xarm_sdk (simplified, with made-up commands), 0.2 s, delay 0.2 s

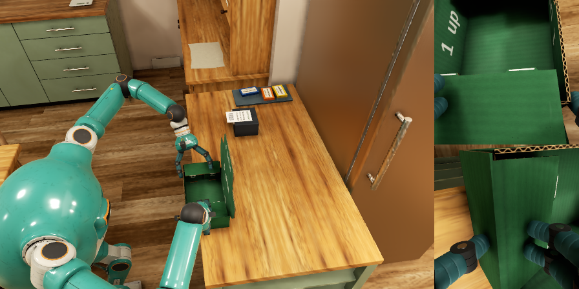R 514 -59 919, 18 49 -85, 0 87 50, 31, tips 0 -24 146, 12 26 147, -12 23 147. L 495 160 923, 21 -62 -76, -96 4 -29, 110, tips 0 64 146, 12 -63 147, -12 -63 147. Base. Camera 490 -683 1898, 8 70 -71, 99 -14 -3
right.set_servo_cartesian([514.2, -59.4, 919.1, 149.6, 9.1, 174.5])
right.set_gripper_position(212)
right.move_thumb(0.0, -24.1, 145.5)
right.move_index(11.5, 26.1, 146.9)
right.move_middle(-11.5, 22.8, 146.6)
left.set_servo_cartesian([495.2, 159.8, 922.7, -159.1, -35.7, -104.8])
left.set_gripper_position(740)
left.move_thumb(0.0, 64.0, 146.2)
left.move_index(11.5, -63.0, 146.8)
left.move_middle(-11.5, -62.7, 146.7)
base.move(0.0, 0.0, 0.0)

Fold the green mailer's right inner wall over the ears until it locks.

right.set_servo_cartesian([513.8, -53.9, 898.0, 171.9, 8.5, 174.4])
right.set_gripper_position(211)
right.move_thumb(0.0, -23.9, 145.7)
right.move_index(11.5, 24.3, 147.4)
right.move_middle(-11.5, 23.1, 146.7)
left.set_servo_cartesian([492.9, 160.6, 913.8, -162.2, -36.1, -103.0])
left.set_gripper_position(638)
left.move_thumb(0.0, 64.0, 145.0)
left.move_index(11.5, -63.3, 146.8)
left.move_middle(-11.5, -44.0, 149.5)
base.move(0.1, 0.0, 0.0)
